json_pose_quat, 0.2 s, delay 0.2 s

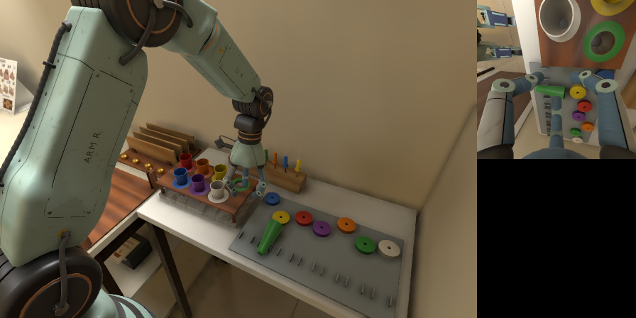R 422 24 130, -19 -1 -98, 92 -35 -17, 46, tips 0 -31 147, 27 16 147, -27 16 147. Base. Camera 11 -340 644, 59 55 -60, 65 -76 -5
{"arm": {"position": [0.422, 0.024, 0.130], "rotation": [0.050, -0.817, -0.569, 0.080], "gripper": 0.046, "thumb": [0.000, -0.031, 0.147], "index": [0.027, 0.016, 0.147], "middle": [-0.027, 0.016, 0.147]}, "base": [0.000, 0.000, 0.000]}

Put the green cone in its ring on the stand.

{"arm": {"position": [0.435, -0.014, 0.119], "rotation": [0.044, -0.872, -0.455, 0.173], "index": [0.027, 0.015, 0.147], "middle": [-0.027, 0.015, 0.147]}}
